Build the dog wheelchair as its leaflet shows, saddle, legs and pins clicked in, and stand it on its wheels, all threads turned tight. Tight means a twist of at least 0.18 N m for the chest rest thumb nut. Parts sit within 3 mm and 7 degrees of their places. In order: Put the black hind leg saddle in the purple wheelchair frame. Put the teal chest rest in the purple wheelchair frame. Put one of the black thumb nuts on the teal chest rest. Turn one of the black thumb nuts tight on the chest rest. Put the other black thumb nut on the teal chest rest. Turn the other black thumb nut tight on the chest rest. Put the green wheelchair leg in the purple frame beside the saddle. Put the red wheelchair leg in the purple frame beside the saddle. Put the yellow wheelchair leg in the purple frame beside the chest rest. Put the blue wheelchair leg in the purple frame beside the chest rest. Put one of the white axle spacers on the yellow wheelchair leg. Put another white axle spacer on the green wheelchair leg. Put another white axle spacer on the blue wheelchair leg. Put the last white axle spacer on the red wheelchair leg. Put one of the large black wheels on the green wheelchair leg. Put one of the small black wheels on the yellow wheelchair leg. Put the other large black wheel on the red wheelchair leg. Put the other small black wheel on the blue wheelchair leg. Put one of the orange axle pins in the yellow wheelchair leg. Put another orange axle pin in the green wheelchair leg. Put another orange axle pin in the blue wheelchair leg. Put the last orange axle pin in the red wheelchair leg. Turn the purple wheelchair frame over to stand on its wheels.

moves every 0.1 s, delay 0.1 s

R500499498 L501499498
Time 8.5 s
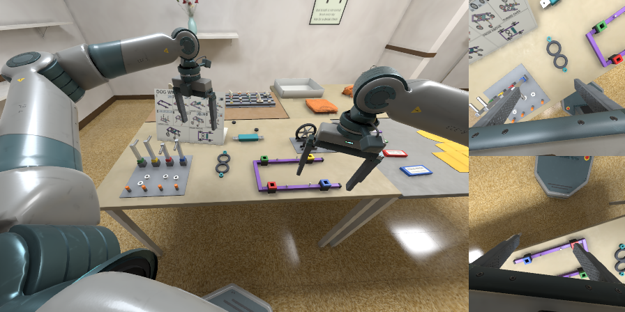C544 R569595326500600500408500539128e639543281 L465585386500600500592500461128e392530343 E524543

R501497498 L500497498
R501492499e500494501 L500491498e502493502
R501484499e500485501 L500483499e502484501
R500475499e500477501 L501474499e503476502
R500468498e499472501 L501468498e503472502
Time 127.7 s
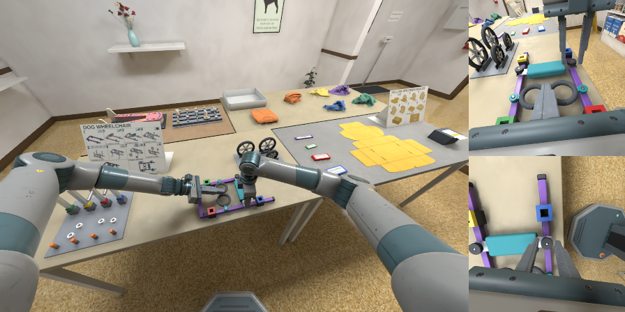C544 R516670349500600499514499401038e596607322 L487668363584548524528500404000e378578313 E500543

R500499499500429501500
R500500499500428501500
R501500499500428501500
R501499499500428501500
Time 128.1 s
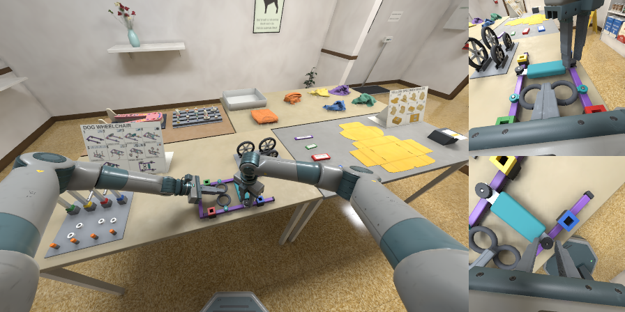C544 R516670349500600499582500443038e597599325 L487668363584548524528500404000e378578313 E500543

R501499499500428501500e500478510
R500499499500428501500
R500499500500428501500
R501499500500428501500
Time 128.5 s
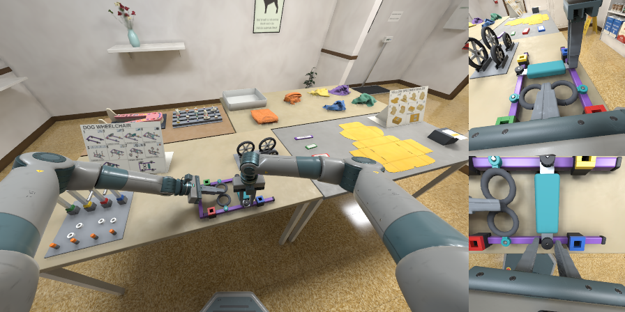C544 R516670349500600499594500534038e598590329 L487668363584548524528500404000e378578312 E500543

R501499500500428500500
R501499500500428501500
R500500499500428501500
R500500500500428501500e496482507
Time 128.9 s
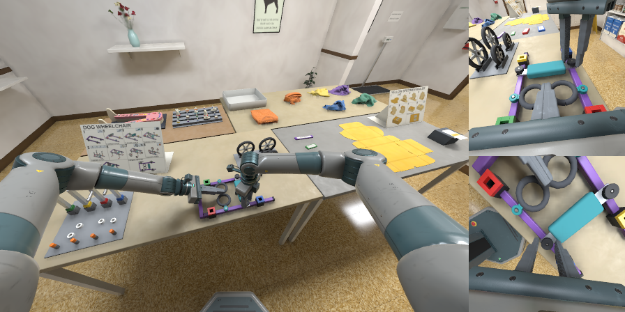C544 R516670349500600499547501588038e597586331 L487668363584548524528500404000e378578312 E500543

R500499499500428501500
R500499499500428500500
R501499499500428500500
R501500500500428500500
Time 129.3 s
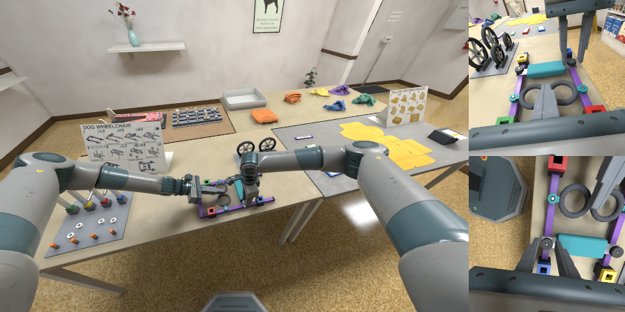C544 R516670349500600500465500594038e596580333 L487668363584548524528500404000e378578312 E500543

R501499500500428501500
R501499500500428501500
R500499499500428501500
R500499499500428500500e493486505
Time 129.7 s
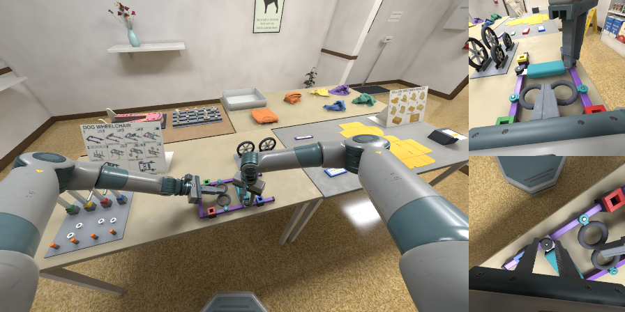C544 R516670349500600500407500536038e596576334 L487668363584548524528500404000e378578312 E500543

R500500499500428500500
R501500500500428500500
R501500500500428500500
R501499500500428500500
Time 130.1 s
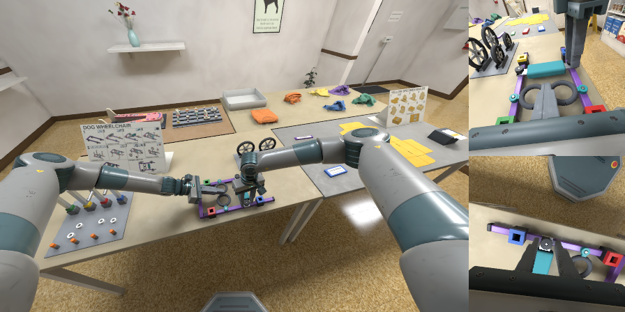C544 R516670349500600499411500454038e594571336 L487668363584548524528500404000e378578312 E500543

R500499499500439500500e493488504
R500500499500461501500
R501500500500482500462
R501499500
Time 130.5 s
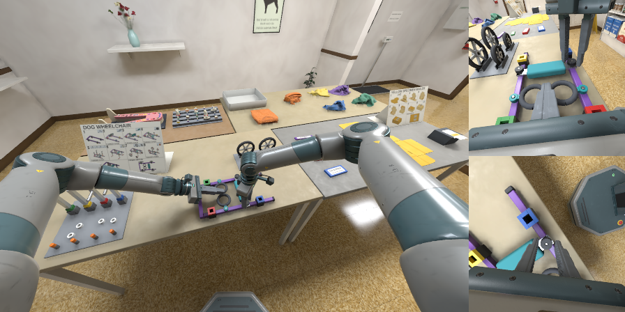C544 R516670349500600499458499409033e592567337 L487668363584548524528500404000e378578312 E500543

hold
hold
R500499499500511500500
R500499499500533500500
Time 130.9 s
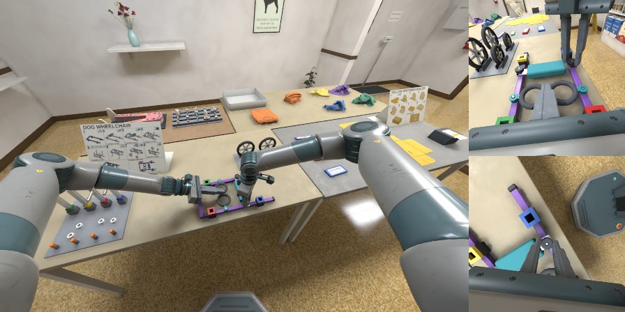C544 R516670349500600499456499410027e592567337 L487668363584548524528500404000e378578312 E500543

R500499499500554500500
R500499499500566500500
R500499499500571499500
R500499499500572499500
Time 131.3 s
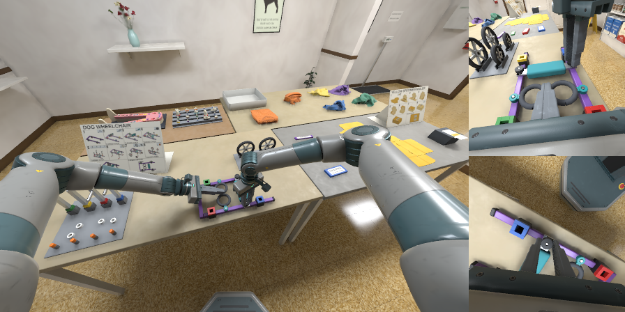C544 R516670349500600499414499449027e593570336 L487668363584548524528500404000e378578312 E500543

R500499499500572499500e503511497
R500499499500572500500
R500499499500572500500
R500499499499572500500
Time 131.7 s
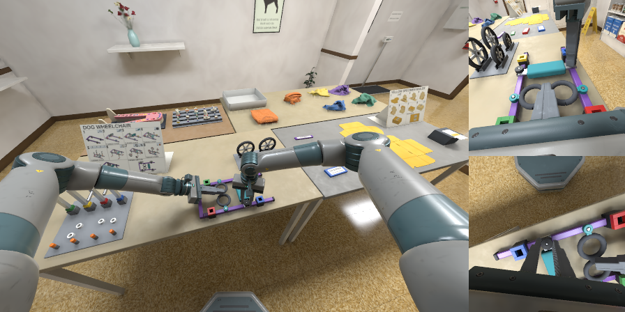C544 R516670349500600500408500540027e595575334 L487668363584548524528500404000e378578312 E500543

R500499499499572500500
R500499499499572500500e501514496
R500499499499572499500
R500499499499572499500
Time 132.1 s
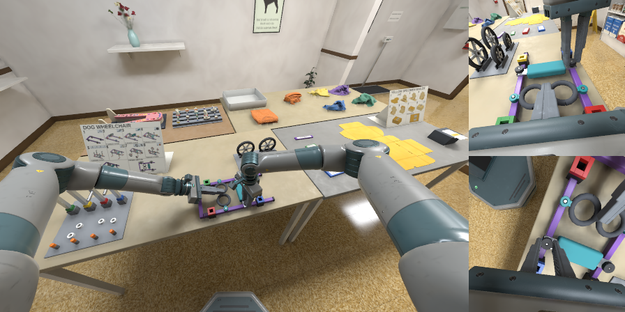C544 R516670349500600500459500591027e596579333 L487668363584548524528500404000e378578312 E500543

R500499499499572500500
R500499499500572500500
R500499499500572500500
R500499499500572500500e500516495
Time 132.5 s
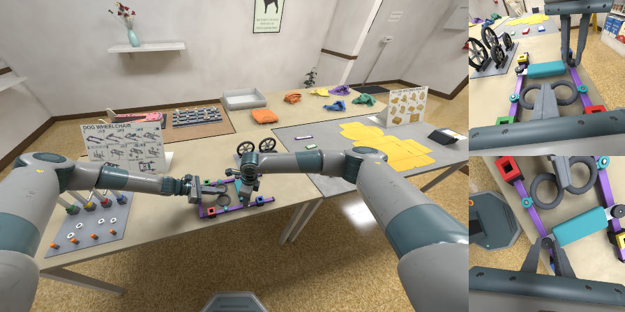C544 R516670349500600499541501591026e597585331 L487668363584548524528500404000e378578312 E500543

R500499500500573500500
R500499500500573500500
R500499499500573499500
R500499499500573499500
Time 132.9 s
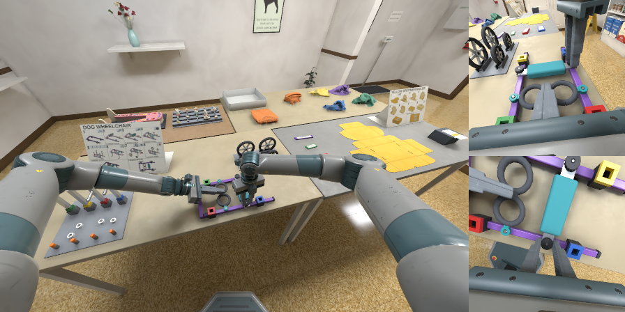C544 R516670349500600500598500520027e598592329 L487668363584548524528500404000e378578312 E500543

R500500499500573500500
R500500499500574500500e498519492
R500500499500574500500
R500500499500573500500
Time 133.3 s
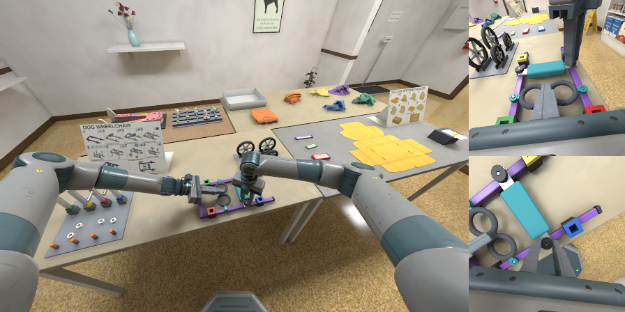C544 R516670349500600499586500449027e598597326 L487668363584548524528500404000e378578312 E500543

R500500500500573499500
R500500500500573499500
R500500500500563499500
R500500500500541500500
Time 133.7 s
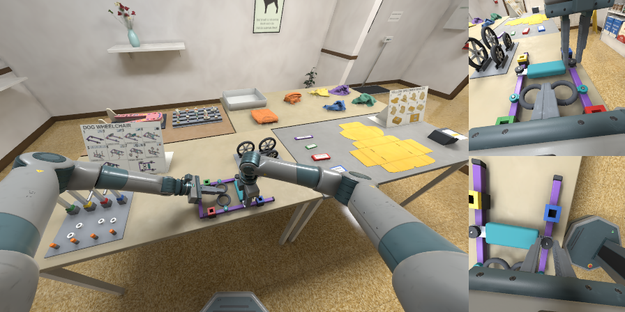C544 R516670349500600499519499402028e597604323 L487668363584548524528500404000e378578312 E500543

R501500500500519500500
hold
hold
hold
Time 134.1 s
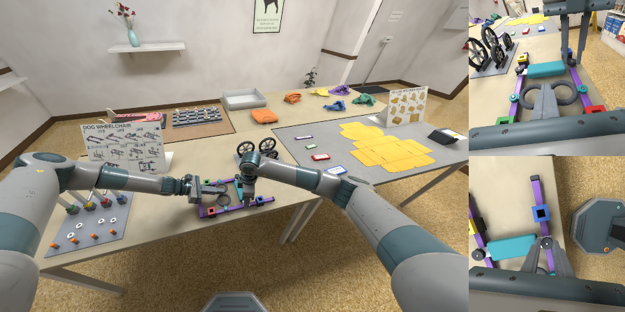C544 R516670349500600499495499400026e596607322 L487668363584548524528500404000e378578313 E500543

R501500499500501500512
hold
hold
R500500499500501500500
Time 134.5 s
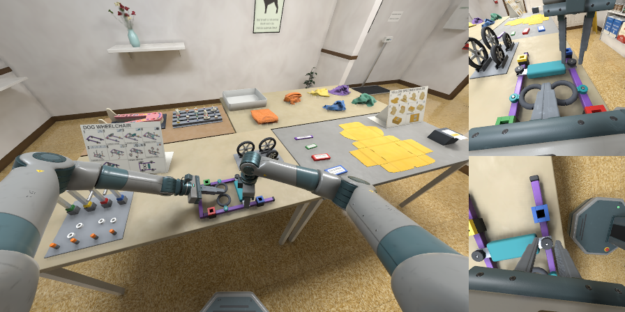C544 R516670349500600499494499400038e596607321 L487668363584548524528500404000e378578313 E500543

R500499500500500500500 L500504499
R500495500500496500500 L500499499
R500488500500490500500 L499492498
R498478500500482500500 L496481496500499502500
R496468500500476500500e498475514 L491469492500498501500
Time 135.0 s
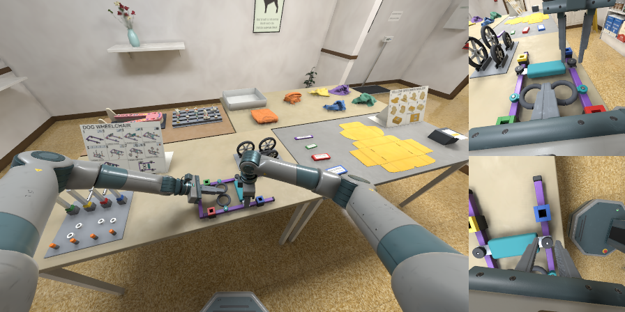C544 R516667349500600499503499400038e596605322 L487666362583550524528500404000e377576312 E500543

R489458502500477500500 L481466484500495501500
R482451504500481500500 L471468477500493500500
R473445508500489500500 L459474468500491500500
R467441510500494500500 L450477463500490500500
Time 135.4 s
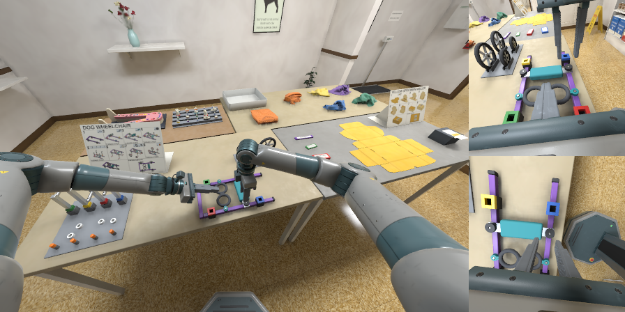C544 R510652351500600499526499404038e591595329 L478656356581550531535500406000e364572300 E500543

R463439512e465454526 L445479459500489500500
R463439512e464448525 L444479458500488500500
R469447510e469447521 L444479457500488500500
R477459507e478457514 L446480457500488499500
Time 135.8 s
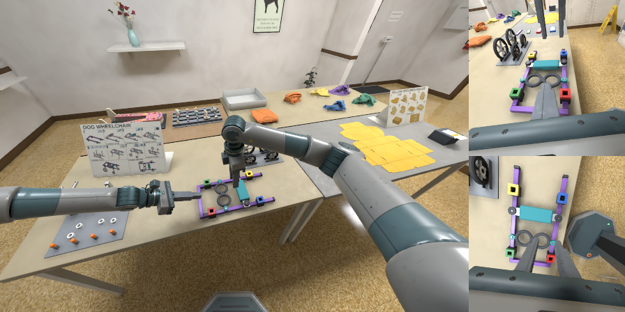C544 R498632355500600499528499404038e580579337 L459649342576551541548500412000e348571273 E500543

R487476504e487471508 L454483464500490499500
R495488502e493485504 L465487472500492499500
L480492483
L492496491500498500500
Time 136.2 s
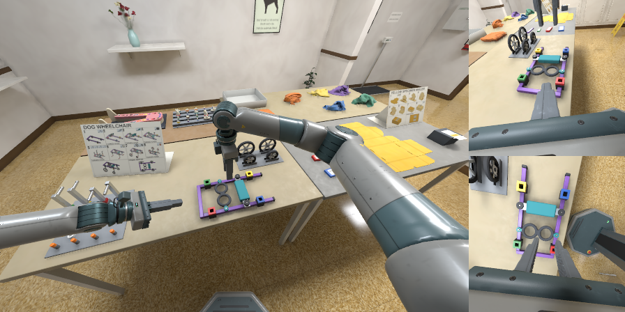C544 R495626356500600499528499404038e577572339 L446644332571550549557500418000e340568253 E500543

hold
hold
hold
hold
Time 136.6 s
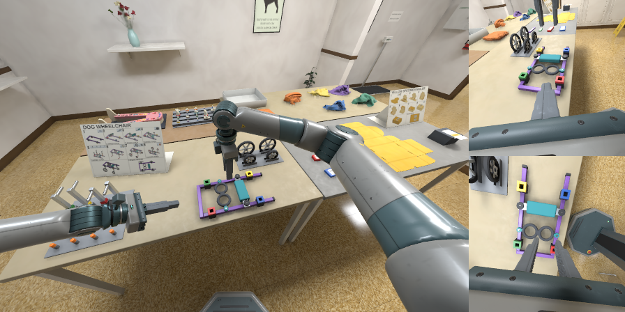C544 R495626356500600499528499404038e577572339 L445644331571550549557500418000e340568251 E500543

hold
hold
L503500499
R502499498 L504500499
L504500499
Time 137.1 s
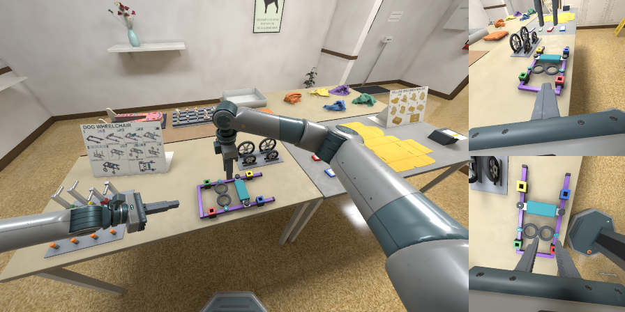C544 R495626356500600499528499404038e577572339 L445644331571550549557500418000e340568251 E500543

hold
hold
hold
B500501500
B500505501
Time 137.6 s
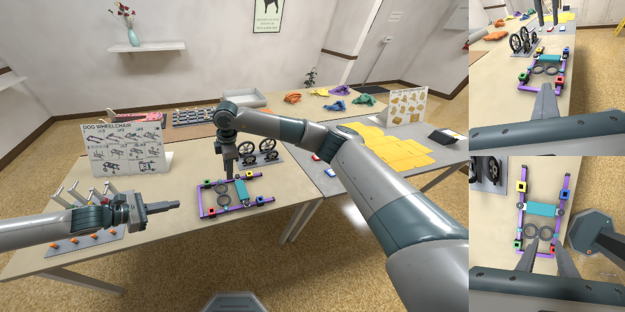C544 R495626356500600499528499404038e577572339 L446644331571550549557500418000e340568251 E500543

B500512504
B501521506
B501529508
B501536510
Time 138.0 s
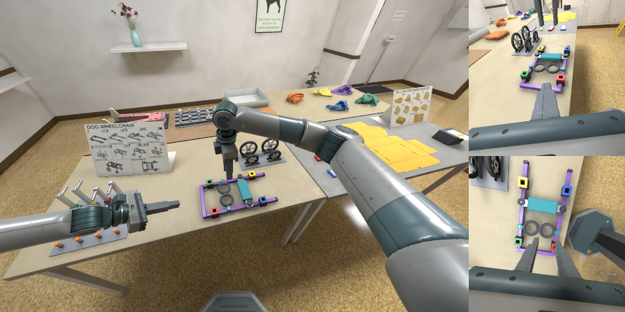C544 R494626356500600499528499404038e573572339 L445644331571550550557500418000e337568251 E500543

B501541512
B502547514
B502553515
B502558517
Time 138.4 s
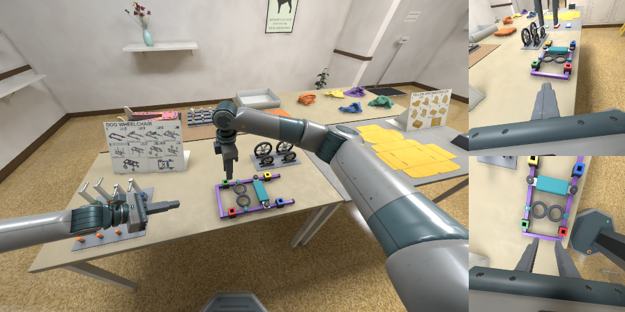C544 R494626356500600499528499404038e573572339 L445644331571550549557500418000e336568251 E500543

B501561518
B501564519
B501566519
L502499498 B502568520
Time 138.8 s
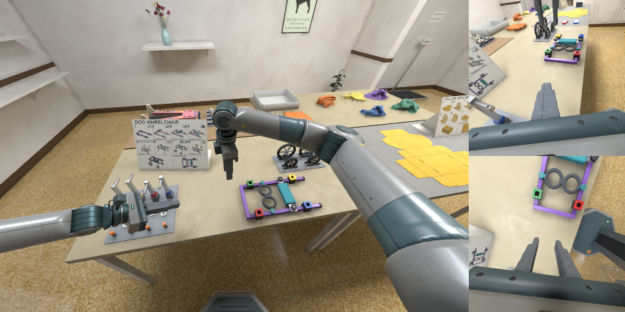C544 R495626356500600499528499404038e573572339 L445644331571550549557500418000e336568250 E500543

B502568520
B502568520
B501566519
B501564519
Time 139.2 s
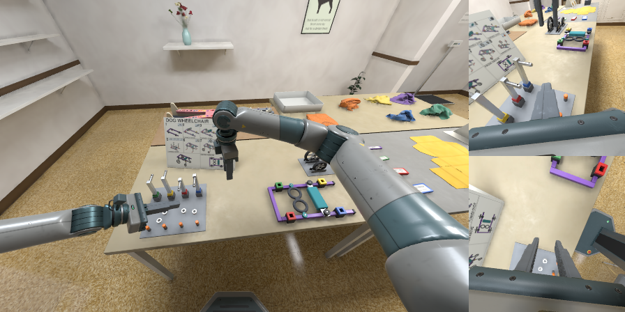C544 R495626356500600499528499404038e577572339 L446644331571550549557500418000e340568251 E500543

B501561518
B502557517
B502552515
B501547514
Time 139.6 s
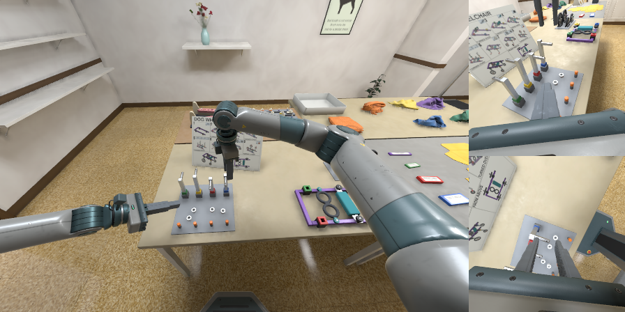C544 R495626356500600499528499404038e578572339 L446644331571550549557500418000e341568252 E500543

B501541512
B501534510
B501527508
B501519506
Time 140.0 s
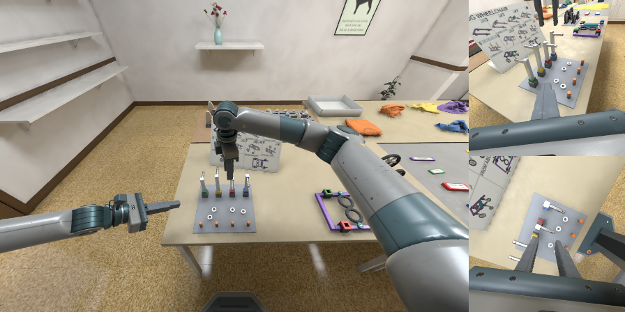C544 R496626356500600499528499404038e577572339 L446644331571550549557500418000e340568251 E500543

B501512503
hold
hold
hold
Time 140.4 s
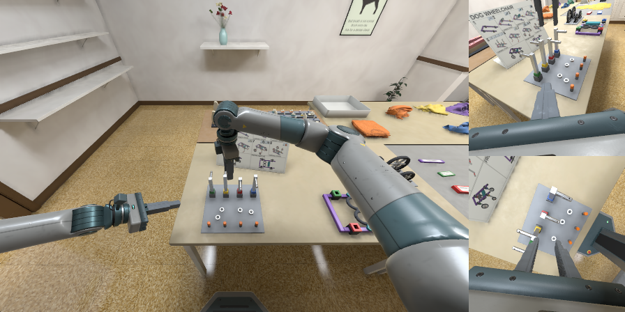C544 R496626356500600499528499404038e579572339 L446644331571550549557500418000e341568252 E500543

hold
hold
hold
hold
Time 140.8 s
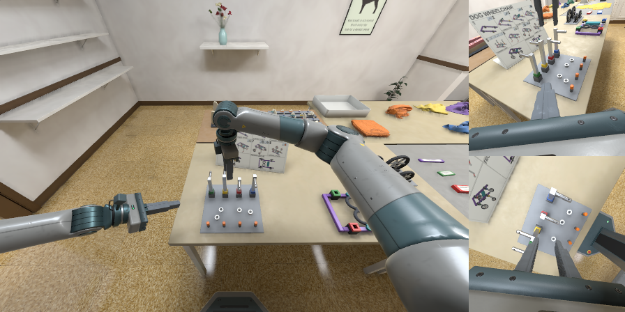C544 R495626356500600499528499404038e577572339 L446644331571550549557500418000e340568251 E500543

hold
R501499499500499500500
R497500500500493500500
R492501502500485500500
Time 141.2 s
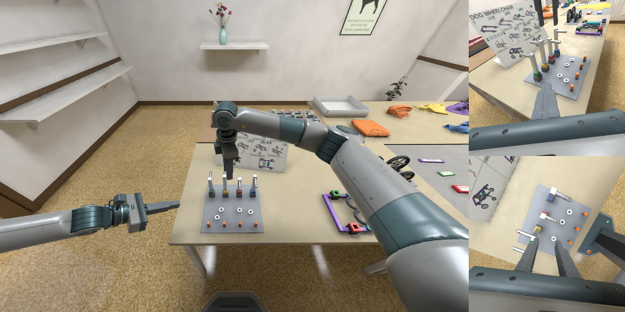C544 R495626356500600499529499404038e577572339 L446644331571550549557500418000e340568251 E500543

R486503504500475500500
R481504506501467501500
R478505506501462501500
R477505506501459501500
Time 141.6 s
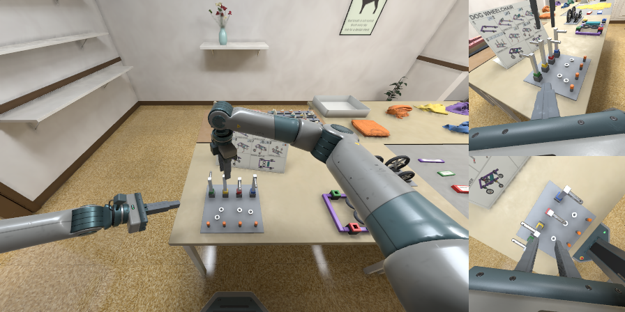C544 R490627357500600499556499417038e571571340 L446644331571550549557500418000e340568251 E500543

R477505507501459500500
R477505507501459501500
R477505507501459501500
R478506507500459501500
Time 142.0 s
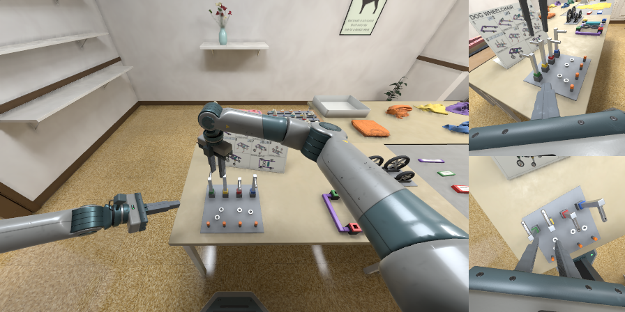C544 R482629360500600499585499447038e565570340 L446644331571550549557500418000e340568251 E500543

R479510506500463500500
R482516505501468500500
R488519503501477501500
R493519502501485501500
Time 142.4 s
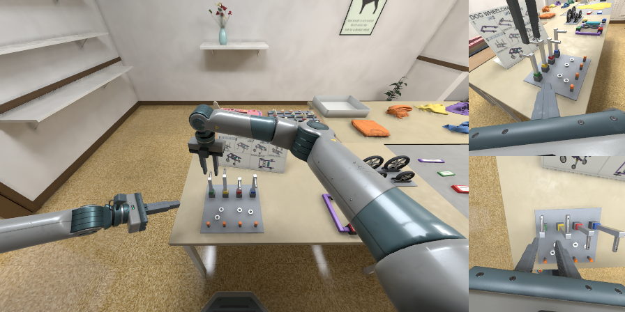C544 R475632362501600499599499489038e557569340 L446644331571550549557500418000e340568251 E500543

R497512501501492501500
R500506500
hold
hold
